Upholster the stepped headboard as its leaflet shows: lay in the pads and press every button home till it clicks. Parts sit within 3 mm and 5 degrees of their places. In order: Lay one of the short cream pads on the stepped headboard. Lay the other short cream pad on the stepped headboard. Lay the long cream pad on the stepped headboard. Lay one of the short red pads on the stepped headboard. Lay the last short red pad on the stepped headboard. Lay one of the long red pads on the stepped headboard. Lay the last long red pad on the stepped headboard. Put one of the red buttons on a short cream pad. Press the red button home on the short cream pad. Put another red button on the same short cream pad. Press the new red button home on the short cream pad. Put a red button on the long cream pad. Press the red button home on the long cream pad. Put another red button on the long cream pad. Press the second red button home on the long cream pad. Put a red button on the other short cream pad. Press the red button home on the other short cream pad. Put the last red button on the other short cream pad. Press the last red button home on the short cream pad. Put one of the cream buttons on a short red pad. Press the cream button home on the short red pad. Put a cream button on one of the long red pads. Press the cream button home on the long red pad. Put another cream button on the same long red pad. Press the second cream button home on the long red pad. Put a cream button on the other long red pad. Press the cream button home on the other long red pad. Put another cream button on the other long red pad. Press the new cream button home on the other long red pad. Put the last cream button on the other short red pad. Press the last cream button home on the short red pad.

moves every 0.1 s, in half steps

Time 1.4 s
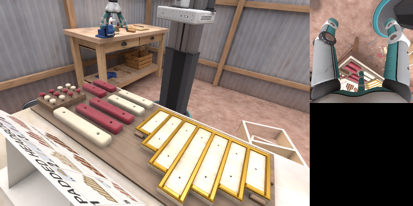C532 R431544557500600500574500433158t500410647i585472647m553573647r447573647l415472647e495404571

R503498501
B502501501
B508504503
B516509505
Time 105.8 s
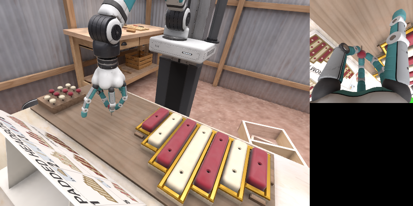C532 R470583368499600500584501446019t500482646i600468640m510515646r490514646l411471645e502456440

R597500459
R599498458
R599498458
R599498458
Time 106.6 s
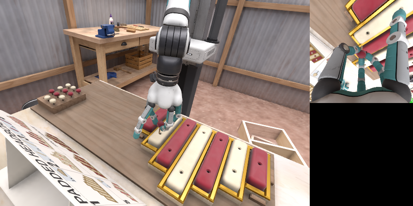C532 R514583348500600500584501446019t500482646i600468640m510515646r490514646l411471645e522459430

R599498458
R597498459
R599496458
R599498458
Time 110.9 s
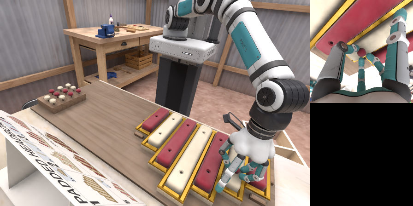C532 R570599323500600500584500446029t500478646i601467639m513518647r487518646l404469642e549493414

R499488506i510497492l486495490
R498478508t500502500i511496490m499499500r500499500l489496491
R499478506t500505500i509497492m497496500r502497500
R499484503
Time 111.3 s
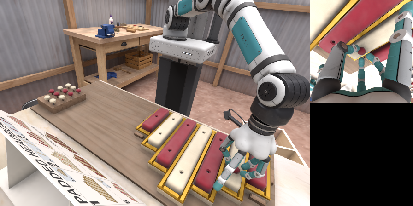C532 R569596324500600500584500446027t500479646i609465633m513517647r487518646l389464631e549490414

R499492503t500505500m497496500r502497500
Rt500505500m497496500r502497500
R499502503r502497500
R499504503t500502500r502496500
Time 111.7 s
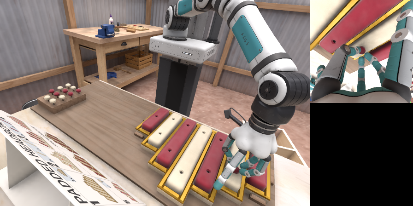C532 R569596324500600500584500446016t500485647i611464631m509513647r490514646l388463629e549490414

R499506503t500502499m498498499r501499500
R499508503t500506497i500500499m497495497r502497498l503501503
R499510503t500499500i503499497m500499500r501499500l499500500
R499512503t500498501
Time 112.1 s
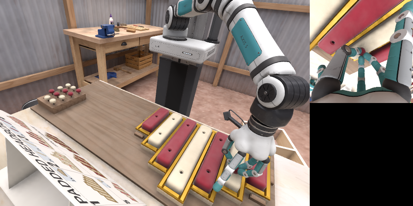C532 R569598324500600500584500446011t500487645i609464632m508511646r492512645l389464630e549491414

R499514506t500501500i503499497m499498499r500499500l499500499
R499516506t500505498i500500499m497497498r502498498l504501503
R499516503i498501502l506502505
R499516503t500504498i498501502l506502505
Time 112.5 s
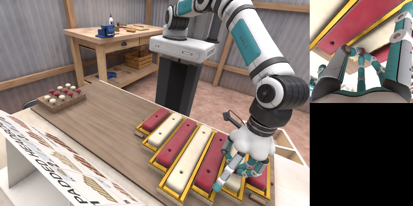C532 R569598324500600500584500446011t500487645i608465634m508511646r492511645l391465632e549492414

Ri499500501r501499499l505501504
Ri499500501l505501504
R499512503l505502504
R496494505
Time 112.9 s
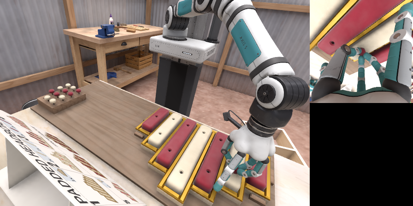C532 R569598324500600500584500446011t500487645i607465634m508511646r492511645l397466637e549492414

R487474509t500503499m498497499r500499500l502501501
R456460523t500501500m500499499l499499499
R424458541t500495501i502500499m502503500r499502500l495498497
R408474549t500491502i504499497m505506501r496506501l492497494
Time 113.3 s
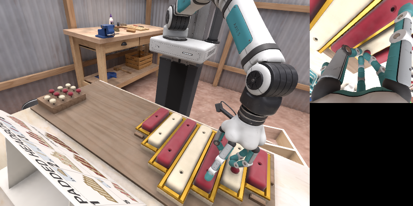C532 R560592328500600500584500446009t500488645i607465635m508511645r492511645l396466637e545480417

R405490551t500490501i505499496m505507501r495507501l493498494
R402496551t500493501i504498496m504506501l494498495
R402498551t500496501i503499497r498503501
R403498552
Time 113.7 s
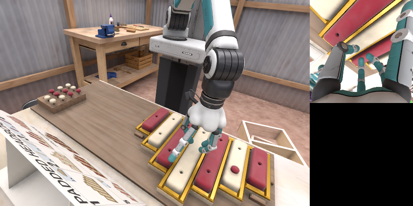C532 R539591339500600500584499446027t500479646i610464632m512518646r487517646l388463630e534469423

R403498552i503499497l499500499
R402498551
R402498551
R402498551
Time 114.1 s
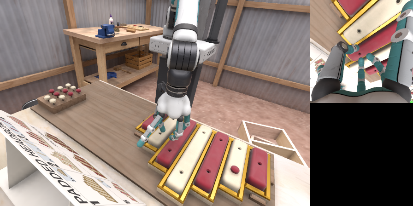C532 R517591350501600500584499446028t500478647i611464631m513518647r487518646l387463629e524462428

R403498552
R403498552
R402498551
R402498551
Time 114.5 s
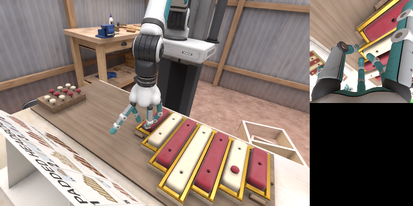C532 R495590361501600500584499446029t500478647i611464631m513518647r487518646l387463629e514458433

R403498552
R405498551
R404498550
R402498551
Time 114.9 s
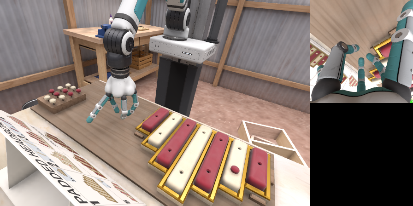C532 R473590372501600500584499446029t500478647i611464631m513518647r487518646l387463629e503456438

R402498551
R402500551
R402500551
R402498551
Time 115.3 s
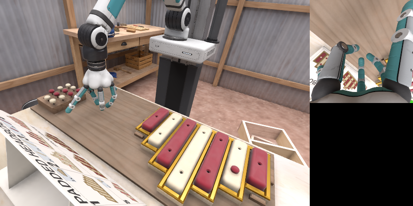C532 R451590383501600500584499446029t500478647i611464631m513518647r487518646l387463629e493457443

R405498551
R403500552
R402500551
R402498551
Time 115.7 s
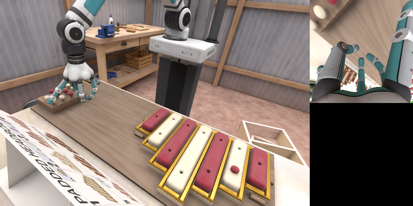C532 R429590394500600500584499446029t500478647i611464631m513518647r487518646l387463629e483461449

R402498551
R402498551
R405500551
R405500551
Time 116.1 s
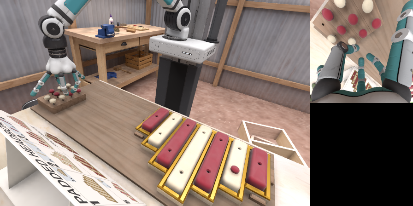C532 R408590405501600500584499446029t500478647i611464631m513518647r487518646l387463629e472466454

R404500550
R410502545
R423506539
R447508529
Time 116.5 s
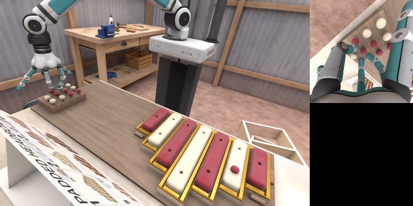C532 R390591414501600500584499446029t500478647i611464631m513518647r487518646l387463629e463476458

R469510518
R485506510
hold
hold
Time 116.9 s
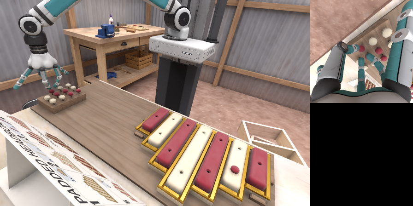C532 R384592417500600500584500446029t500478647i611464631m513518647r487518646l387463629e461478459

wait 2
R498500501
hold
R500502500
hold
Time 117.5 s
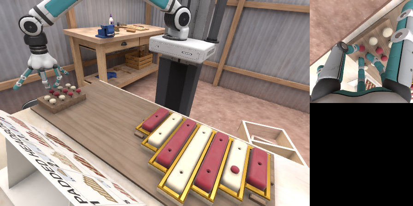C532 R384593417500600500584500446029t500478647i611464631m513518647r487518646l387463629e461479459

hold
hold
R499514503
R499528503
R500530500
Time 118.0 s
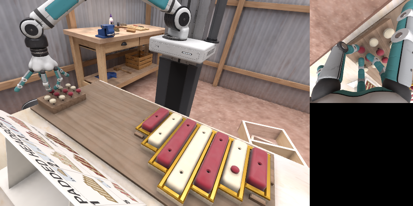C532 R384595417500600500584500446029t500478647i611464631m513518647r487518646l387463629e460481459

R500524500
R499518503
R499510503
hold
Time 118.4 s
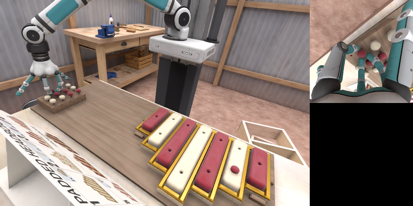C532 R384600417500600500584500446029t500478647i611464631m513518647r487518646l387463629e459483458

hold
Rt500502500m499499500r501499500
Rt500505500m497496500r503496500
Rt500504498i501500499m499497499r502498499l501500501
Rt500502500i502499498m500499500r501499500l500499500
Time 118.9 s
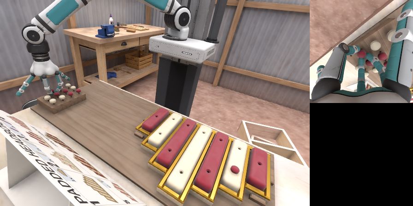C532 R384600417500600500584500446023t500481647i611464631m512517647r488516647l387463629e459483458

Rt500501500m500499500
Rt500505498i501500499m497497498r502497498l501501501
Rt500509496i498501502m495494497r504494497l504502504
Rt500510495i494502505m495492496r505493496l506503506
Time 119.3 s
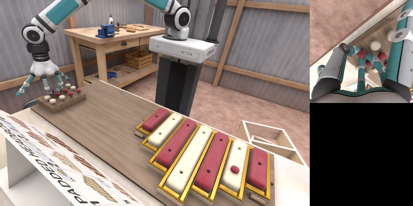C532 R384600417500600500584500446021t500482646i610464632m511516646r489515646l389464630e459483458

Ri493502506l506502505
R498496501t500507496i493502505m496494496r504495497l507502505
R499478503t500506497i494502505m497495497r503496498l506502505
R501456502i495502504l506502504
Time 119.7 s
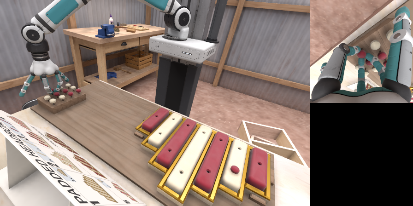C532 R384598417500600500584500446020t500483646i602467638m511515646r490514646l396466637e460482458

R504438500i495502504l506502504
R517432496i498501501
R550444485l505502503
R583464473l505502503
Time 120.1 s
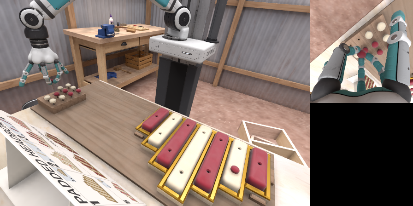C532 R387586415500600500584500446020t500483646i598468641m511515646r490514646l402468641e466471459

R598482468i497501502l505502503
R602492466
R603498465t500507496i496501502m497494497l503501501
R603500465i498500501m496494497r504495497
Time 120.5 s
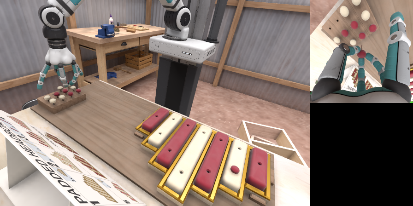C532 R412583407499600500584501446020t500483646i595469643m511515646r490514646l408470644e477459456

R603500465i499500500l502500501
R602498466i498501501l502500501
R603498468t500508496
R604500467t500507497i497501501r503496498
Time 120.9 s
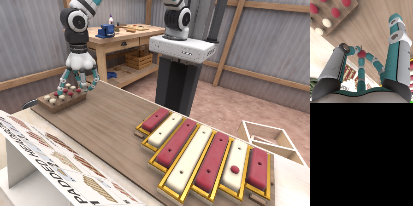C532 R436583399499600500584501446020t500483646i593470644m511515646r490514646l410471645e489452453

R603500465t500506497m497495497
R602498466i498501501
R602498466t500507497i498501501m497494497
R603500465
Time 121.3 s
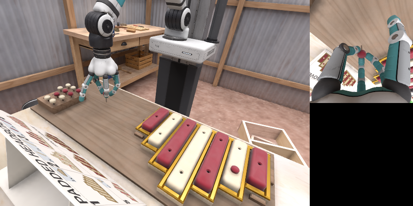C532 R459583390499600500584501446020t500483646i590471645m511515646r490514646l410471645e500448450

R604500467t500507496m496494497r503495497
R603498468t500508496i499500500
R602498466t500509495m495493496r504494496
R603498465r504494497
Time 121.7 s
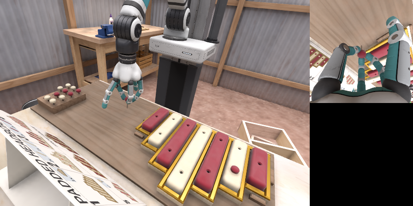C532 R483583382499600500584501446020t500483646i589471645m511515646r490514646l410471645e510446447

R603498465
R603498465t500506497m497495497r502497498
R602500466m496494497r503496498
R602500466m497495497
